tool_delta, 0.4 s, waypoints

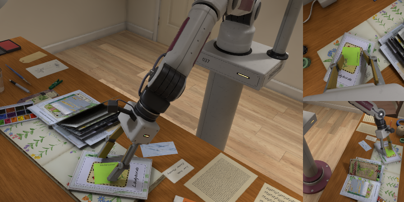R -68 602 562, -48 86 -16, -44 -8 90, 72. Camera 650, 4 57 82, 100 -8 0

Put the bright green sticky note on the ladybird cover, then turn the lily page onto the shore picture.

R515537460497495488482
